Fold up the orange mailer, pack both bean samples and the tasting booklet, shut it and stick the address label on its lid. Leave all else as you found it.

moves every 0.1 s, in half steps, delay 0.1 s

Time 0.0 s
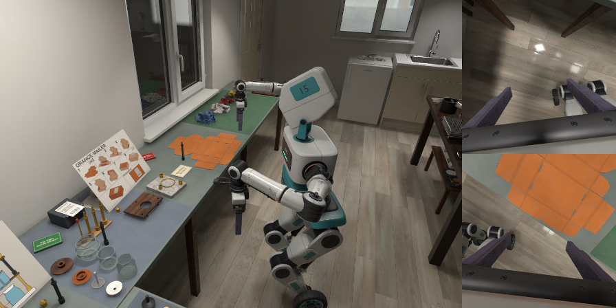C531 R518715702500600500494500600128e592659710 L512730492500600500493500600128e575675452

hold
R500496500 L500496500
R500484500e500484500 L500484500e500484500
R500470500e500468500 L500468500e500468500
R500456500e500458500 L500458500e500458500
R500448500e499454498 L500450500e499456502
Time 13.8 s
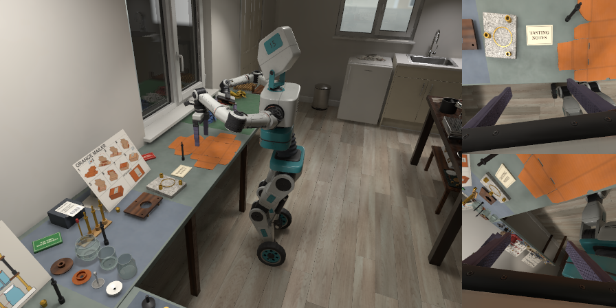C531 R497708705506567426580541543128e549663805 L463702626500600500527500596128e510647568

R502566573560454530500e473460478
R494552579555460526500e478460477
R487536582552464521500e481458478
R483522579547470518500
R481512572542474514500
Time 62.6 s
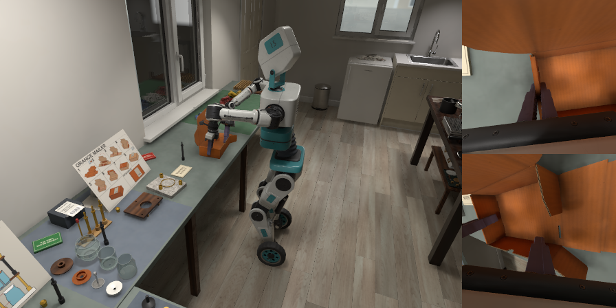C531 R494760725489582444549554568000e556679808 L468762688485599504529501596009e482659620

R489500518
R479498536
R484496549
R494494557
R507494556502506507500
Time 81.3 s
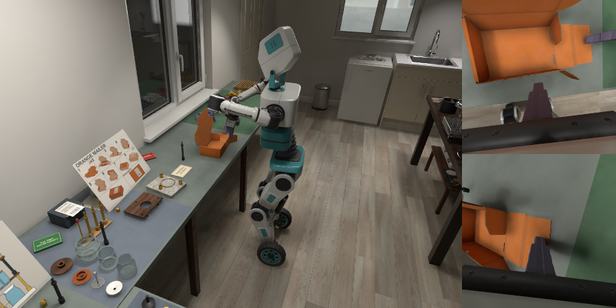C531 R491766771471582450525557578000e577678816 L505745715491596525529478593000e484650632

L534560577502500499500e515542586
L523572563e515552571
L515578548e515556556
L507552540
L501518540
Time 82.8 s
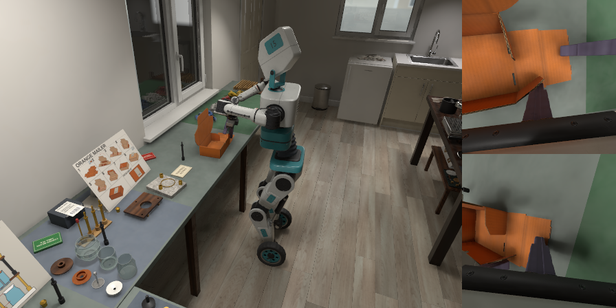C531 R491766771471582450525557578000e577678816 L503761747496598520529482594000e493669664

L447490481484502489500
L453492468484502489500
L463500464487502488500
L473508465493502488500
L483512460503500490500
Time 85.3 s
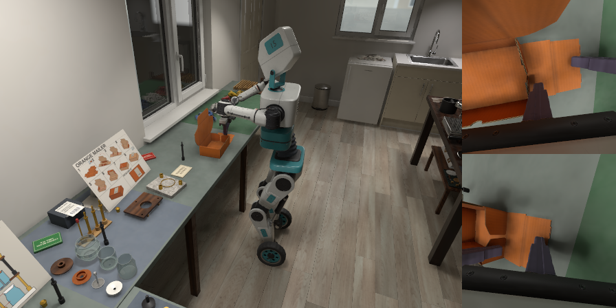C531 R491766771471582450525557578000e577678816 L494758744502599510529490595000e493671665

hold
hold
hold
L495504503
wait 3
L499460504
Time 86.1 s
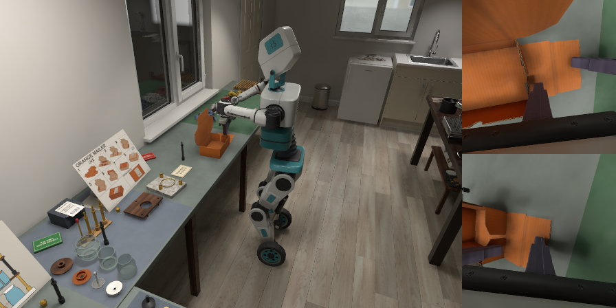C531 R491766771471582450525557578000e577678816 L494759744502599510529490595000e493671665

L498420501498500499510
L488414484498500501506e490438476
L480434461499500502509
L466464436499500504500
L457492419496500505512
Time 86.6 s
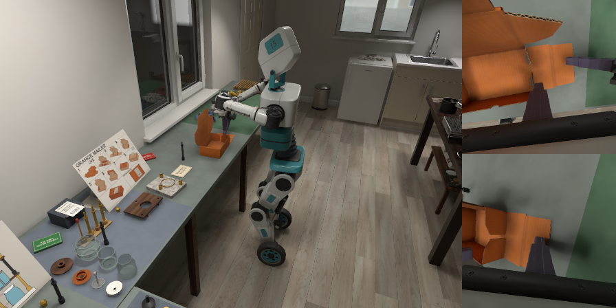C531 R491766771471581450525557578000e577678816 L491740738500599510529490595009e489658656

L453504411496500507500
L455504412496500507505
L455504412496500505500
L455504412494500505505
L455504412494500507500
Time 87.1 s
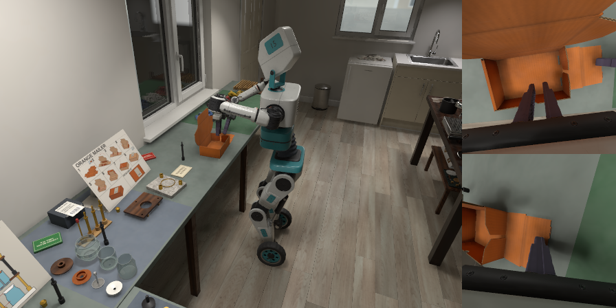C531 R491766771471581450525557578000e577678816 L481740716493599509530494595018e484654638

L455506412496500507505
L455510412496500507500e501488425
L459520419496500507500
L473548450
L489580482
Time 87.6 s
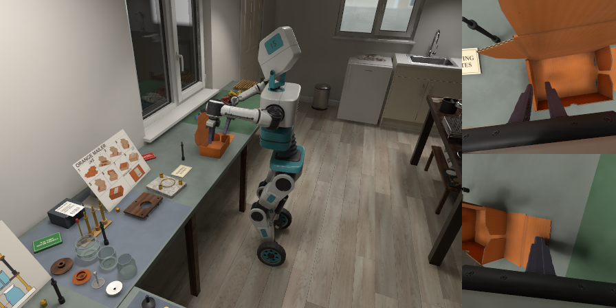C531 R491766771471582450525557578000e577678816 L469742691486599506530499595028e483652617

L494590498
L498580501
L499548502
L498518501
hold
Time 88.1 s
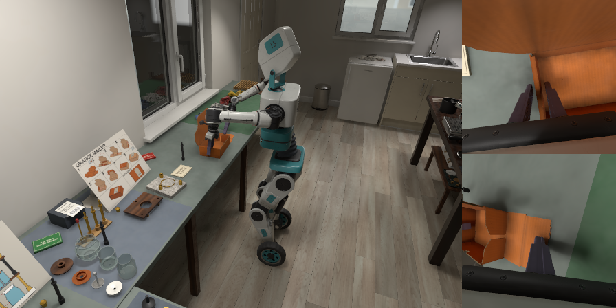C531 R491766771471582450525557578000e577678816 L468761689486599505530500595028e482663618

L498502501500500500472
hold
hold
hold
hold
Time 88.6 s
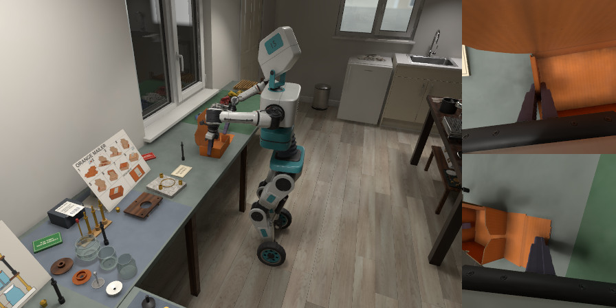C531 R491766771471582450525557578000e577678816 L468762689486599505530500595009e482663618

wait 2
L498512501
R498522499 L498520501
R498510501 L498526501
R498494501504500499500 L498532501
R512484501514500496500
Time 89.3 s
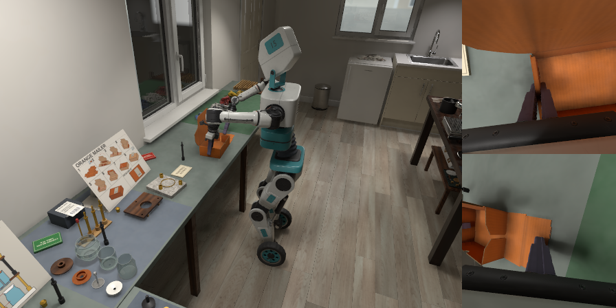C531 R491766771471582451525556579000e577678816 L468762689485599504529500596009e482663618

R525478501523498492500
R522478511526500491500 L498532501
R512482524526500491500
R507490533526500491500
R507498533525500493500e490484499
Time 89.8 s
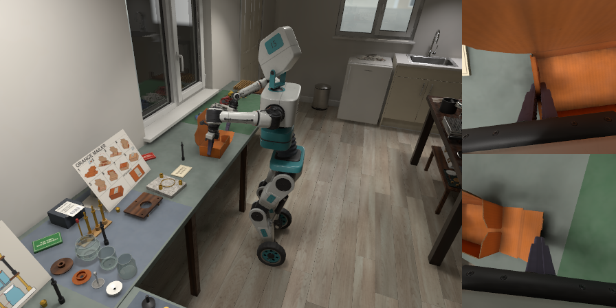C531 R496760775476592470528537589000e579673817 L468762689485599504529500596009e482663618

R503502520516498494500e490486499
R498502508
hold
hold
R493498494503500490500
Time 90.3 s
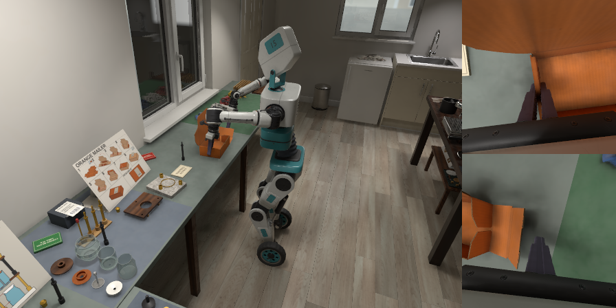C531 R497759778479595479528527592000e578670816 L468762689485599504529500596009e482663618

R491492487510498480500
R488488484513496477500
R490488483511496478500
R490484478508498486500
R487482471
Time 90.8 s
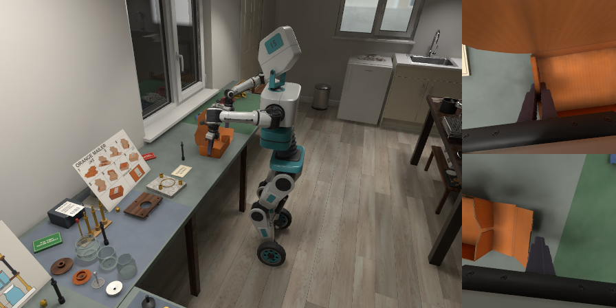C531 R496756774495599487529514594000e565668813 L468762689485599504529500596009e482663619

R487482471498498499500
R487486471491498502500
R486496469482500505500
R485508466475500507500
R486524471475500507500
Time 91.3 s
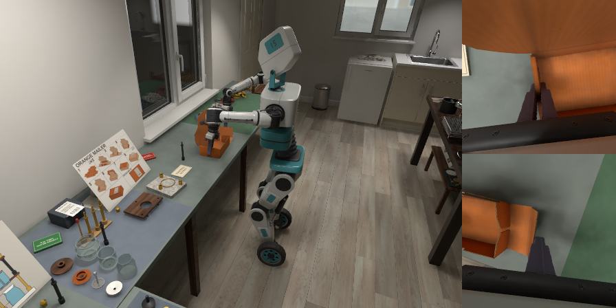C531 R493752764493597476528525593000e562668812 L468762689485599504529500596009e482663619

R488536476477500506500
R492544485491500502500
R495548494505500497500
R496550499511500497500e472506488
R497548497511500497500e470502487
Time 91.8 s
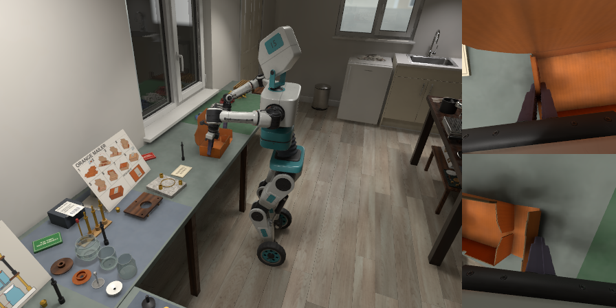C531 R491762761491595471528531591000e561673812 L468762689485599504529500596009e482663618

R495532490507500498500e474504488
R492512479502500499500
R490496476498500499500 L499532502
R491486474493500502500
R490478476492500506500
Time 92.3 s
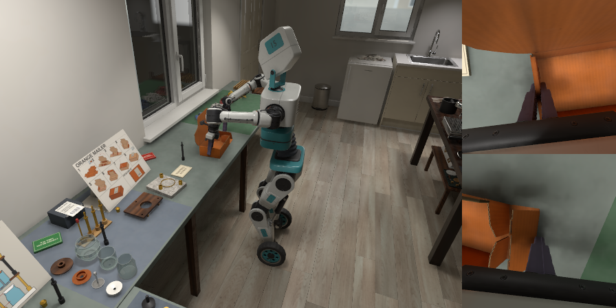C531 R491765759492597475529526592000e557673810 L468762689485599504529500596009e482663618

R491472474492502512500
R488472469492504514500
R487472467494504515500
R485474460494504513500
R482476455495502511500
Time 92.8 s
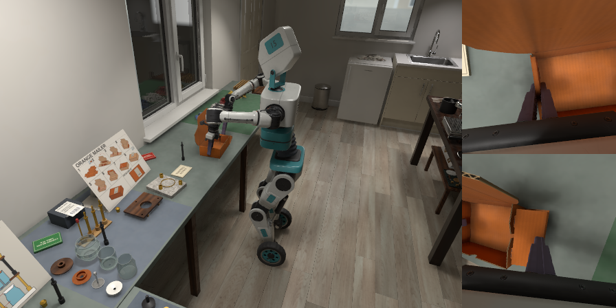C531 R489757753480594472528533590000e561671812 L468762689485599504529500596009e482663618

R480482453
R484490456
R488496469
R493502481498500499500
hold
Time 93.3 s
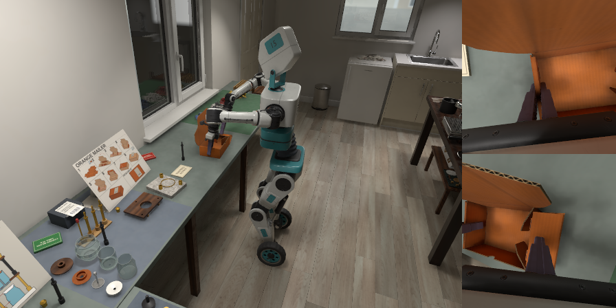C531 R486753744477593471528535590000e557670810 L468762689484599504530500596009e482663618

hold
R505500520497498497500
R513498548496498493500
R516500565496498493500
R516506565496496493500
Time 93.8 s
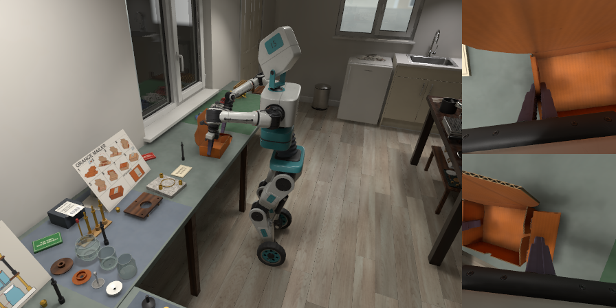C531 R488752750480593469528536589000e560670811 L468762689484599504530500596009e482663618

R515522563496496491500e526500510
R513536556494498492500
R510546538496498493500
R505552520498496491500
R496548505
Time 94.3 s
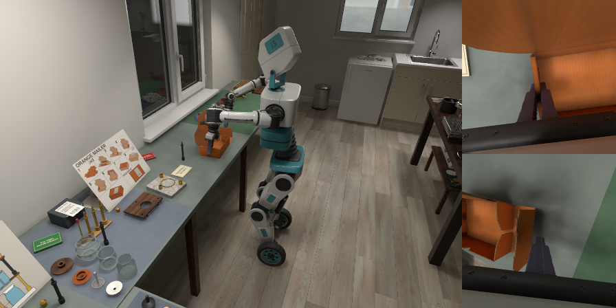C531 R493760764487593465527537589000e567672814 L468762689484599504530500596009e482663618

R495538496
R497522497
hold
hold
R493504488
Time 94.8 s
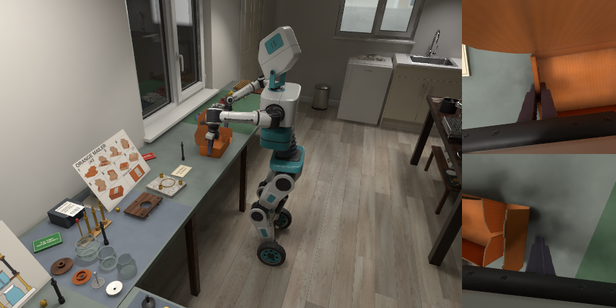C531 R492766764489593465527537589000e564675813 L468762689484599504530500596009e482663618

R489504474
R487504471
R489502480
R492494485498502501500
R492484485496502505500
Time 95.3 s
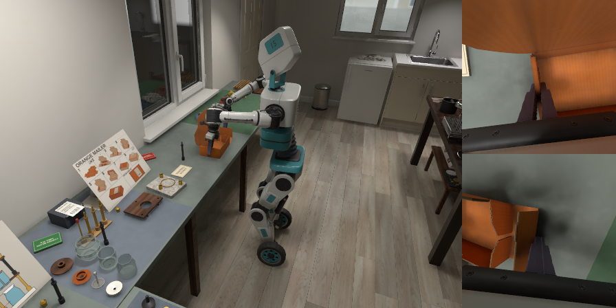C531 R491766759489593465527537589000e561676811 L468762689484599504530500596009e482663618

R491478481498502508500
R488474476500502508500
R488472469502504509500
R487472467506504508500e492482498
R487474467506504508500e487478496
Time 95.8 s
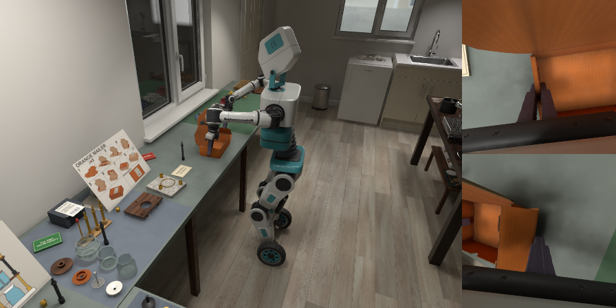C531 R489759753481592467527538588000e563673812 L468762689484599504530500596009e482663618

R485480466507504506500
R486484463503502503500
R484488462
R489494474
hold
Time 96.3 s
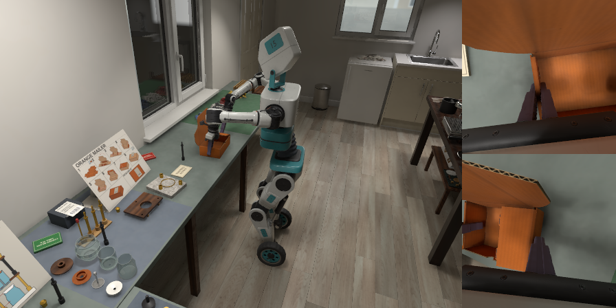C531 R486753743476593471528535589000e557669810 L468762689485599505530500596009e482663618

hold
R498502501
R499502504496500499537
R502498515487500502500
R505494526477500506540
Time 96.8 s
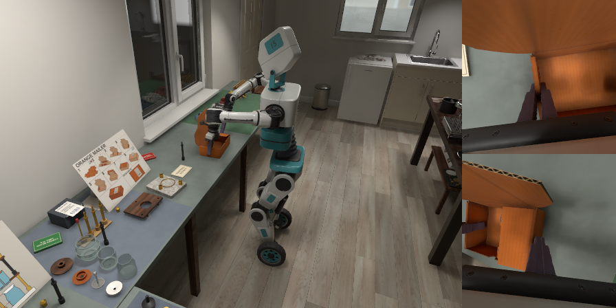C531 R487753744476591467527539588000e560670811 L468762689485599505530500596009e482663618

R503486520477500508540
R496482501484500506540
R490486485493500502533
R490498478498500499512
R490506476502500499500
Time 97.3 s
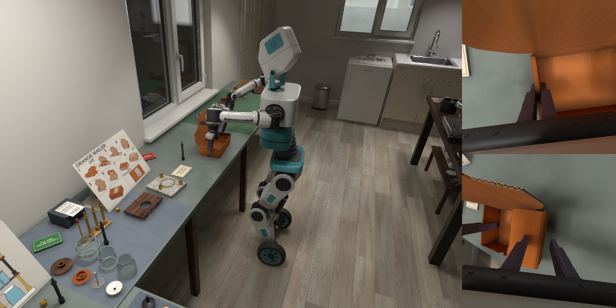C531 R486749744472585456525551582050e565672813 L468762689484599504530500596009e482663618

R490512476507500498496
R490516476514500494500
R490520478521500492500
R490518485523500492500e441478473
R492516491523500492500e444478469
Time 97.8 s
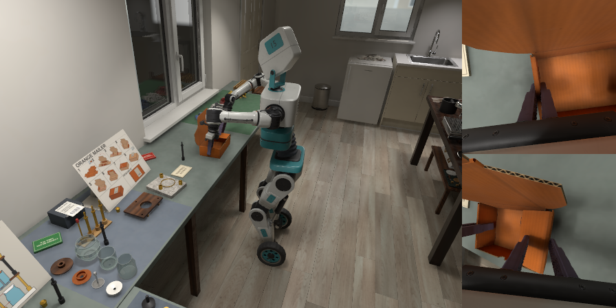C531 R485752738476592469527537589046e553669808 L468762689484599504530500596009e482663618

R495518496521500492500e454488472
R496522499518500495497
R497524503514500496500
R497526503509500496492
R498530506512500495494
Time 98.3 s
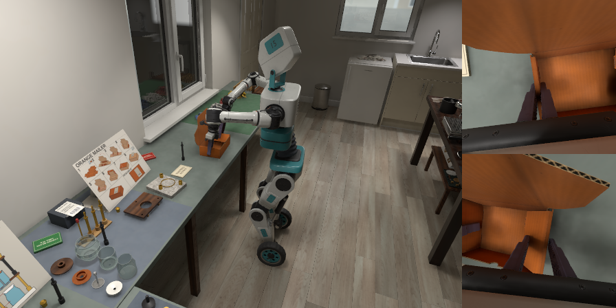C531 R484757737480597484529521593036e544667802 L468762689484599504530500596009e482663619

R499528504516500494493
R499524504517500492500
R500522506519500493485
R500518508523500492500
R500512508523500492472
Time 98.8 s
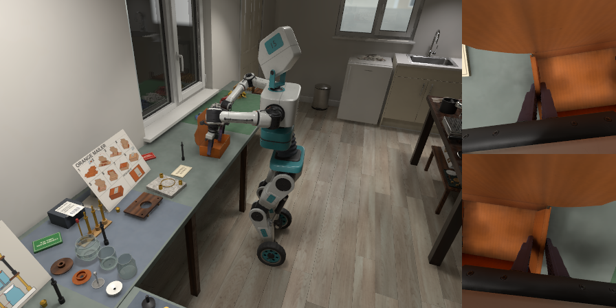C531 R485762738485599499529505595021e537668796 L468762689484599504530500596009e482663619

R498506506509500496500
R498504506493500502500
R496500499486500504500
R498498501484500504500
R498496501484500504500
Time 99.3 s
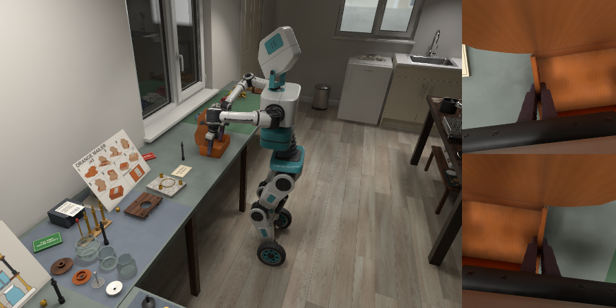C531 R485762740486599501530503595010e535667794 L468762689484599505530500595009e482663619

R498494501
R496494499500498500500
R496494501509498496500
hold
R496500499498500501500
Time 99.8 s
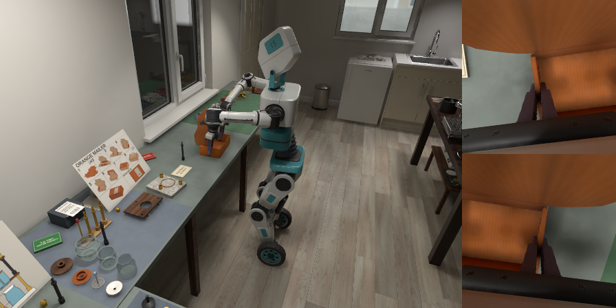C531 R485761740488599506530498595009e534667793 L468762690485599506530499595009e482663618

hold
hold
R496510501
R497520503
R497522503
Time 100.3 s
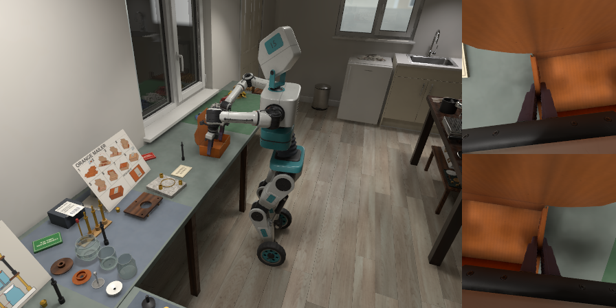C531 R485762740487599504530500595009e535667793 L468762690485599505530500595009e482663618

R497528503
hold
R497528503500500500519 L504530495499500498519
hold
hold
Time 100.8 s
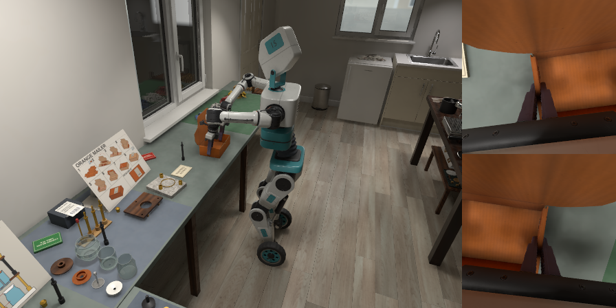C531 R485762740487599504530500595009e535667794 L468762690485599505530500595009e481663619

hold
hold
hold
R502494501 L500496500
R499486502 L499488502499500498500
